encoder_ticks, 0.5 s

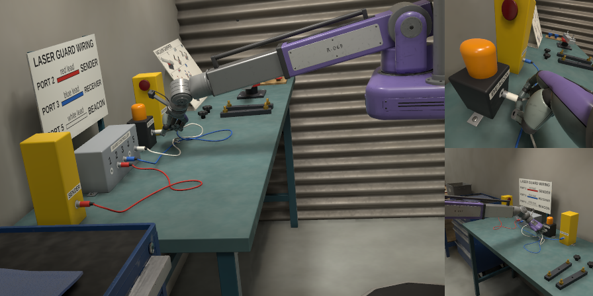R joints -10 78 200 -46 -58 118, 835 25 37, 49 8 -87, 17 -98 0, 0, tips 17 38 104, 19 56 103, 7 32 71, -8 28 66, -16 31 57. Torso joints 708. Base. Camera -11 1655 527, 35 -89 -29, -94 -33 -11
1935,2934,200,1530,1390,3394,0,17,38,104,19,56,103,7,32,71,-8,28,66,-16,31,57,708,0,0,2048

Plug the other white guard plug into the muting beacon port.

1935,2936,210,1531,1388,3392,0,19,49,98,21,47,97,7,33,70,-8,28,64,-16,31,57,708,0,0,2048
